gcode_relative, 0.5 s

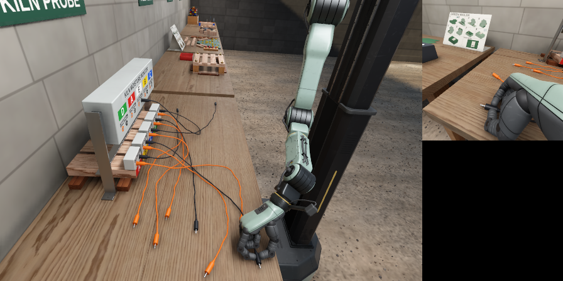R 324 569 -2, -3 48 -88, 100 6 0, 0, tips 23 41 128, 25 67 130, 8 52 82, -13 48 73. Base. Camera 491 939 622, -3 -85 -53, -100 0 6

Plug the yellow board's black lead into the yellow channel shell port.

G91 G1 X13.5 Y-24.5 Z43.0 A0.0 B0.0 C-6.4 S0.0
M100 (thumb) -1.0 -6.7 3.4
M100 (index) -1.4 6.0 4.4
M100 (middle) 0.0 1.1 -4.8
M100 (ring) 0.0 1.5 -3.8
